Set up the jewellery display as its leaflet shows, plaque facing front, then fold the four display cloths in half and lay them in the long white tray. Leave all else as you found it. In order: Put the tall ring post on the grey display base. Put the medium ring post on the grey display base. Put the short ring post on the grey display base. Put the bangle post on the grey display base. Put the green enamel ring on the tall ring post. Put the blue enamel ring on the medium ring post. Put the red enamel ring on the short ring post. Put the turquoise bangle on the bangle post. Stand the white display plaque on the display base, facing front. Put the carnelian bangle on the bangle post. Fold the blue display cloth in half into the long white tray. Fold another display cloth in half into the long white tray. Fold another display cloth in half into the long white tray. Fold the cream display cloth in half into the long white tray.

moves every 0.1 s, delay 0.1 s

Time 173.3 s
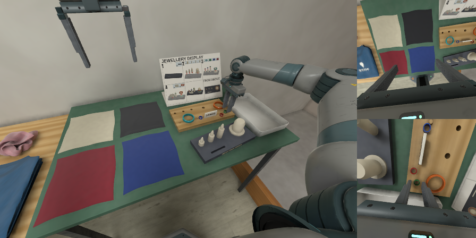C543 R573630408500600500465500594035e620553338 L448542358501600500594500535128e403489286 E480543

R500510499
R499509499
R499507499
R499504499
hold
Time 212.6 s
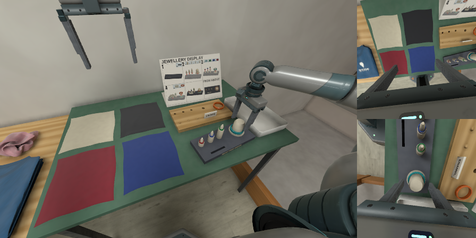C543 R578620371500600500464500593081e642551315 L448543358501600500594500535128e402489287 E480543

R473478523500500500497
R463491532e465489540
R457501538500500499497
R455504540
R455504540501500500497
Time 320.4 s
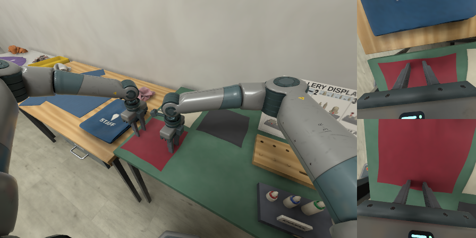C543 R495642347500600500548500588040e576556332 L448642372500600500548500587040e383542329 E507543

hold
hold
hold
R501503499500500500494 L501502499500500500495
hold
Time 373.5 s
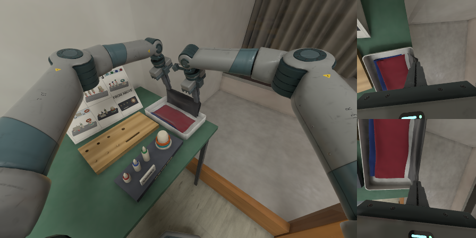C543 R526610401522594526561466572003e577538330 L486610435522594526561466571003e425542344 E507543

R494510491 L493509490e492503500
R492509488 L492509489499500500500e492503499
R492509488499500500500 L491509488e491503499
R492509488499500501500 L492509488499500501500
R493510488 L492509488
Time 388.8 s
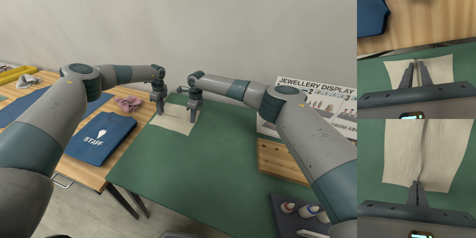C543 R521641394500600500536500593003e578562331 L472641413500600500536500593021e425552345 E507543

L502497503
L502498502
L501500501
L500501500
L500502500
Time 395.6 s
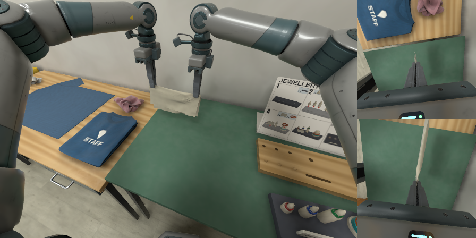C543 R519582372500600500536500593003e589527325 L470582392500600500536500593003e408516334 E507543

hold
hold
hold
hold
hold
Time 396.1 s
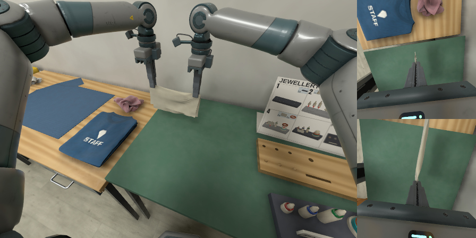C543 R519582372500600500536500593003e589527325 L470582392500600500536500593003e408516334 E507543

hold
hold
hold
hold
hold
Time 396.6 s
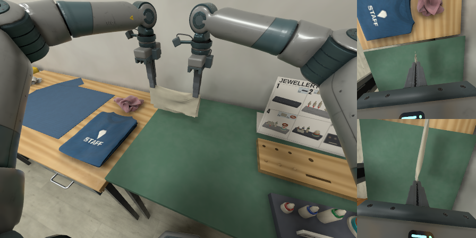C543 R519582372500600500536500593003e589527325 L471582392500600500536500593003e408516334 E507543

hold
hold
hold
hold
B500500499
B500499493
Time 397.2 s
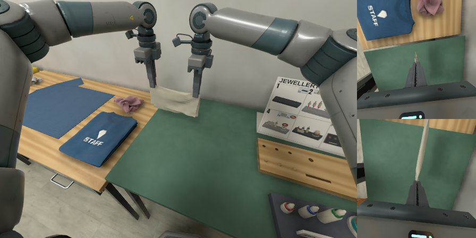C543 R519582372500600500536500593003e589527325 L471582392500600500536500593003e408516334 E507543

B501498485
B501496476
B501495468
B501493459
R502499498 B502492451
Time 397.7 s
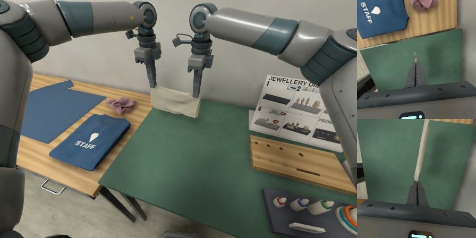C543 R519582372500600500536500593003e592527324 L471582392500600500536500593003e411516335 E507543

B503491444
B503490437
B502489431
B502488426
B502488422
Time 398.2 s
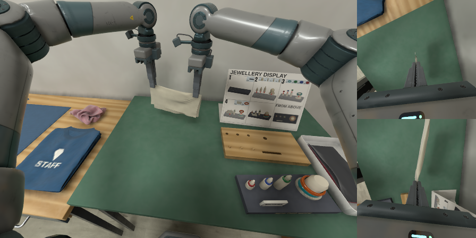C543 R519582372500600500536500593003e590527325 L471582392500600500535500593003e409516333 E507543

B503487418
B503487415
B503486413
B503486412
B503486412
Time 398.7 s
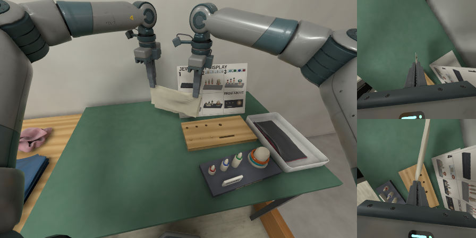C543 R519582372500600500536500593003e594527322 L471582392500600500536500593003e413516336 E507543

B503486413
B503486415
B503487418
B502488421
B502488425
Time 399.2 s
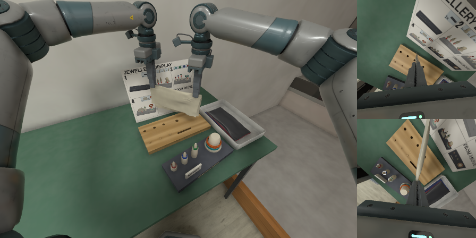C543 R519582372500600500536500593003e589527325 L470582392500600500536500593003e408516333 E507543

B502489430
B502490437
B502491443
R499499498500500499500 B502492450
B502493458
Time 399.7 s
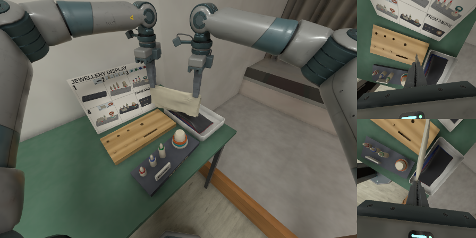C543 R519582372500600500536500593003e589527325 L470582392500600500536500593003e408516333 E507543

B502495466
B501496474
B501498483
B500499492
hold
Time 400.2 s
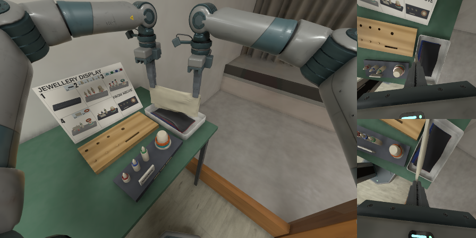C543 R519582372500600500536500593003e589527325 L470582392500600500535500593003e408516334 E507543

hold
R500499499
hold
hold
hold
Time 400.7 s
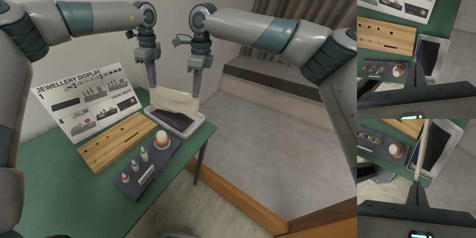C543 R519582372500600500536500593003e589527325 L470582392500600500535500593003e408516334 E507543

hold
hold
hold
hold
hold
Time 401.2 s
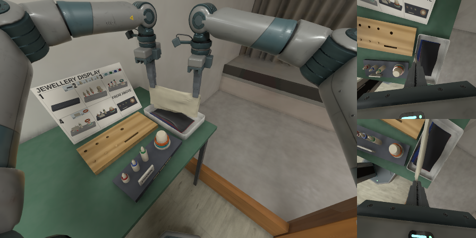C543 R519582372500600500536500593003e589527325 L471582392500600500536500593003e408516334 E507543

hold
hold
hold
hold
hold
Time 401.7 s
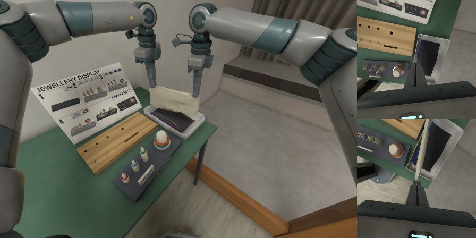C543 R519582372500600500536500593003e589527325 L471582392500600500536500593003e408516334 E507543

hold
hold
hold
hold
hold
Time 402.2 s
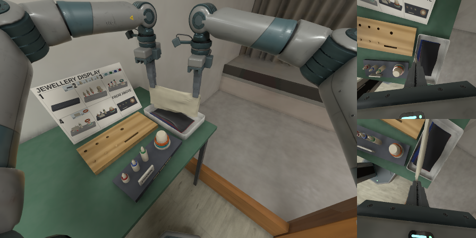C543 R519582372500600500536500593003e589527325 L471582392500600500535500593003e408516334 E507543

hold
R499500499501501499500 L499500501501501499500
R496500499502503499500 L498501503502503499500
R492502498504505498500 L496503506504505498500
R489502498506506497500 L495503509506507497500
R488503498507507496500 L494504510507507496500
R488503499507508496500 L494504511507508496500
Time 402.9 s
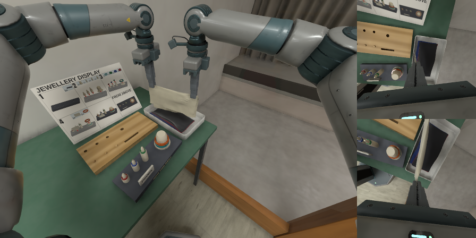C543 R516583372504600506542493590003e586526326 L469583395503600506542493591003e404518333 E507543

R488504499507508496500 L494505511507508496500
R487504499507508496500 L494504511507508496500
R487504499507507496500 L494504511507507496500
R487504499507507496500 L495503511507508496500
R487504499507508496500 L495503511508508496500
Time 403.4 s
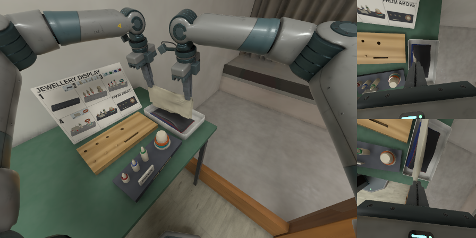C543 R510585372512598515551481584003e579524327 L466586401511598515551482584003e398521331 E507543

R487505499507508496500 L496503511508508496500
R488506498507508496500 L496504510507507496500
R489506498507507496500 L497505509507507496500
R490506498507507497500 L498505508507507496500
R491507498507507497500 L499505507506507496500
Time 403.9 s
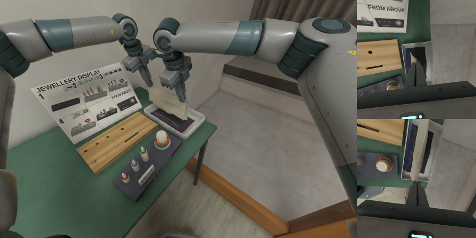C543 R505588372519596522558471576003e573523327 L464588405518596523558471576003e393525330 E507543

R493509499e485501502 L498507505504505497500
R495511500 L498510504
R497513501 L498513502
R499515500 L499514500
R501515499 L500515499
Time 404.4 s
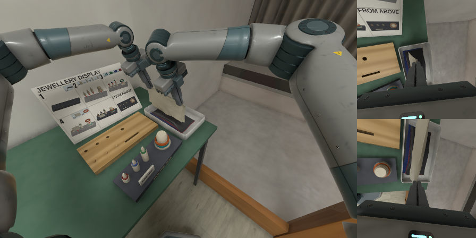C543 R502594373522594526561466571003e568524328 L463593408522594526561466572003e389530329 E507543

R501515499 L500514498
R501514498 L501513498
R501512498 L501511499
L501507499
R501503499
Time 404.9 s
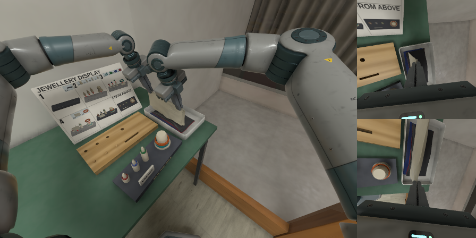C543 R502599373522594526561466571003e568528329 L463599408522594526561466572003e388533329 E507543

R501500499
hold
hold
hold
hold
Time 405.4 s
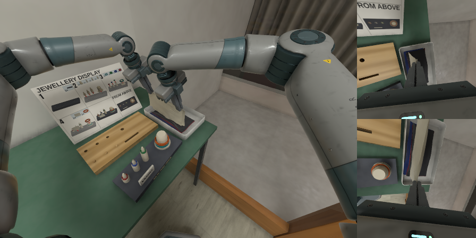C543 R502600373522594526561466571003e568528329 L463599408522594526561466572003e388533329 E507543

hold
hold
hold
hold
R502501500 L502501500
R503503501 L503503501
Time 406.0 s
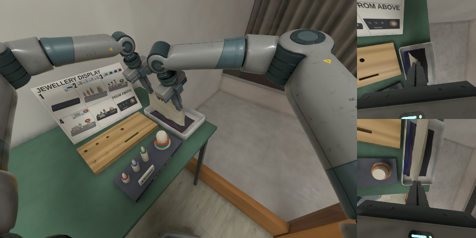C543 R502600373522594526561466571003e568528329 L463599408522594526561466572003e388533329 E507543

R504505502 L504505502500501500500
R504505503 L505505503
R504506502 L504505503
R503506501 L504505502
R502507500 L503506501
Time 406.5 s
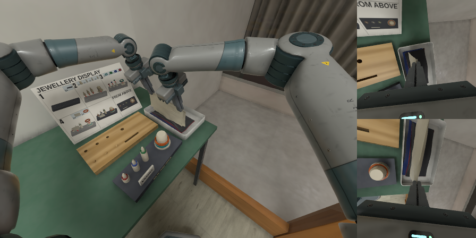C543 R503602374522594526561466571003e568529329 L464601409522594526561466571003e389534330 E507543

R501507499500501500500 L502507500
R501507499 L502507500e504504503
R501507499 L501507500e505501503
R501507500 L502507500e505502503
R502507500 L502507499
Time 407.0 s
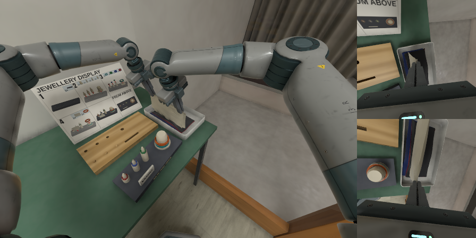C543 R503606375522594526562466571003e569532330 L465605410522594526561466571003e391535331 E507543

R503507501 L502507499
R503507501 L502507500
R503507502 L502507501
R503506502 L502506501
R504506502 L502507501
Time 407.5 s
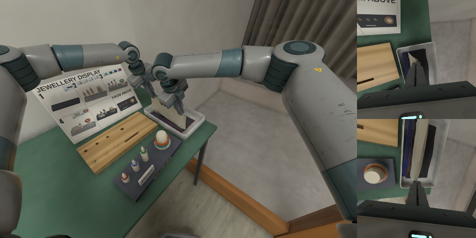C543 R504609375522594526562466571003e569534330 L465608410522594526561466571003e391536332 E507543

R504506502e499504501 L502507501
R504506502501499500500e500504501 L503507501
R504505503500499500500e502503500 L503506502
R505504503 L504505503
R506504504 L505504503500499501500
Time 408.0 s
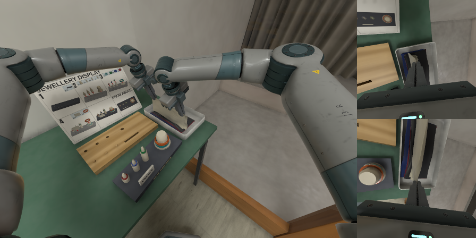C543 R505612377522594526561466571003e569535331 L466612411522594526561466571003e392538333 E507543

R505504504500500501500 L505504504
R505504504 L505504503
R505504504500499501500 L504504503
R505503503 L504503503499500500500
hold
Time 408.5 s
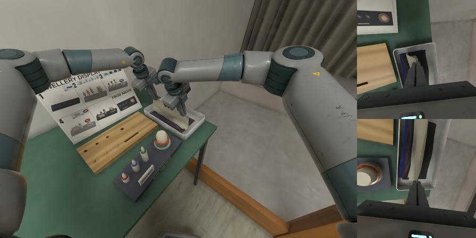C543 R507614379521594526561467572003e571536331 L467614413521594526561467572003e395539334 E507543

R502500500
hold
hold
hold
L501499499
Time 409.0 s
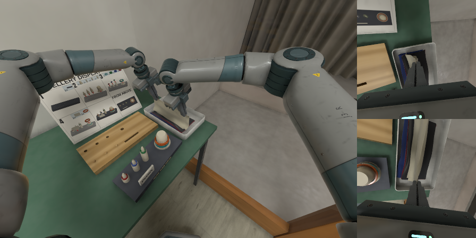C543 R508615380521594526561467572003e571537331 L468615414522594525561467572003e396540335 E507543

hold
R501499499
R503501501499500500500 L503501501500499501500
R505504504 L504503503
R508507507499499501500 L506506505
R509509509 L507508507499499501500
R509509509499499502500 L508509507
R509510509499499501500 L508508507499499501500
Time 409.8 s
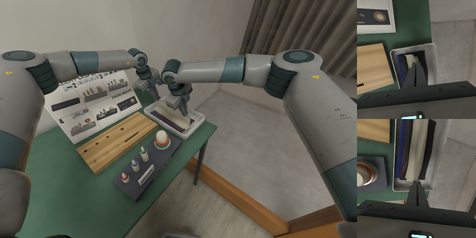C543 R509617382520595525560468573003e573539331 L469617416520595524560468573003e399541337 E507543

R509509509499499501500 L507509507500499501500
R509509509499499501500 L507508507499499501500
R509509509 L508508507499499502500
R510510509499499501500 L508508507
R509510509499499501500 L509509507499499501500
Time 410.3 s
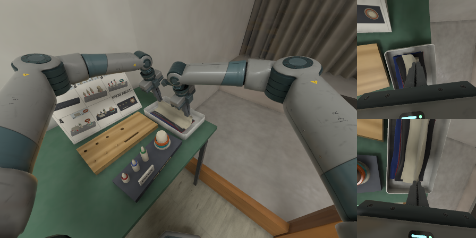C543 R513621387519596523560471574003e575543331 L472621420519596523560471575003e406543340 E507543

R509509509499498501500 L507509507499499501500
R508509509499499502500 L507509507499498501500
R509509509499498502500 L507508507499498502500
R509510509499499502500 L507509506499498502500
R509509509498498502500 L507509506498499502500
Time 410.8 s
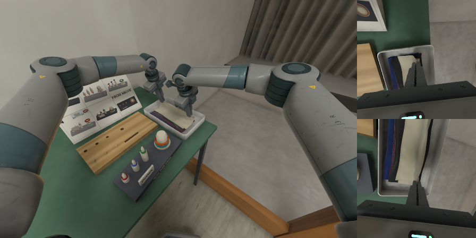C543 R517626391516596521559474577003e577547331 L476626424516596521559474577003e415547343 E507543

R509509509 L507510507498498502500
R509509508498498501500 L507509507498498502500
R509510508498499501500 L507509507
R509510508498498502500e498507501 L506509506499498502500
R508509508e498508501 L506508505498499502500
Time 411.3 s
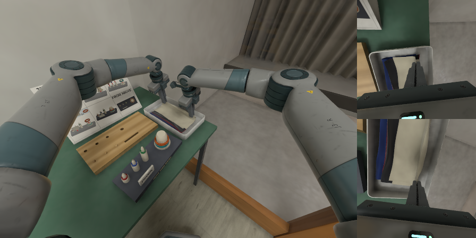C543 R520631396514597518558477579003e577551331 L478631427513597518557478579003e423551345 E507543

R507508507499498502500e498507501 L505507504498499502500
R506507505e498510501 L505506503498499501500
R505507505498499501500 L504507503499498501500
R505506504498499501500 L504506503499498501500
R504505504498499501500 L503505502499499502500
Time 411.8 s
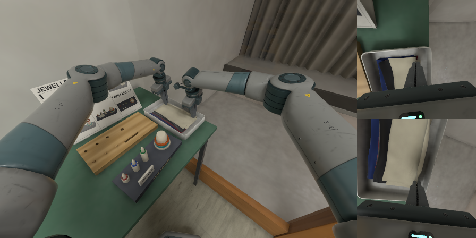C543 R523635399511598516556480580003e578553331 L480634429511598515556481580003e430553346 E507543

R503503502499499501500 L502502501
L502500499
R501499499
hold
hold
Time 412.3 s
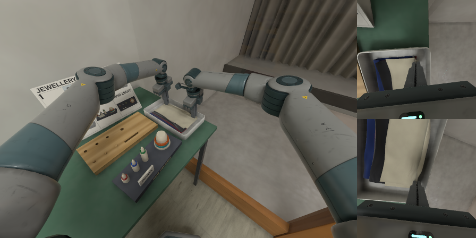C543 R524637400510598515556482581003e577555331 L481636430509598515556483581003e434555346 E507543

hold
hold
R500499498500500500514 L500498498500500500514
R499499497
R498498496 L499498497
hold
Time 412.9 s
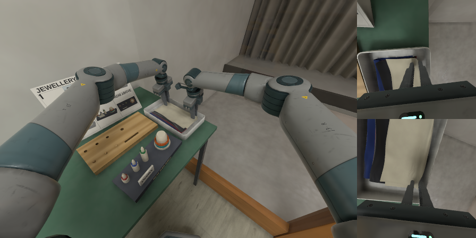C543 R523637400510598514556482581017e577555331 L481636430510598515556483581017e434555346 E507543

R499498497
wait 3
L500498498
hold
L499498498
L499498498
hold
hold
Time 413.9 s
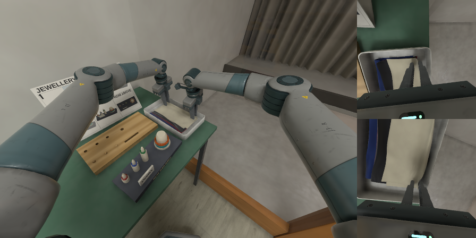C543 R523636399510598514556482581017e577555331 L480636430510598515556483581017e433555346 E507543

hold
R501494499 L500494498
R500489499 L500489498
R500483498 L500483497
R500481498 L500481497
R500479498 L500480497
R499479497500500500509 L499479497500500500507
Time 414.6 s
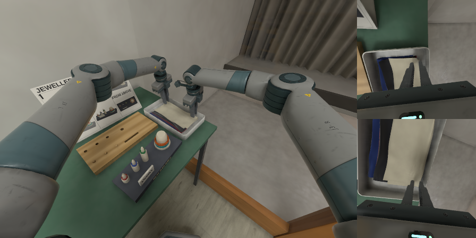C543 R523632399510598515556482581017e578552331 L480631430509598515556483581017e432552346 E507543

R496476493499500501500 L497477494498500501500
R493473488497501503516e498485500 L494474490497500502521
R488467481494502504500e497483499 L490468483495501504500
R484462476493502505514 L486462479493502505515
R481459473492502506500 L483459476492502506500
